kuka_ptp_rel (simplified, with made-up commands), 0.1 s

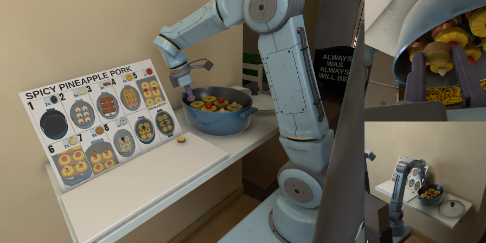R joints -4 12 6 99 -42 95 -76, 466 26 141, -13 -22 -97, 87 -49 -1, 27. Torso joints 354. Camera -124 479 432, 73 -50 -46, -61 -79 -11

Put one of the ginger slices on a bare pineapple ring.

PTP_REL {A1 1.61, A2 1.81, A3 -0.93, A4 -2.49, A5 -0.36, A6 0.17, A7 -2.64}
GRIP(23.6)
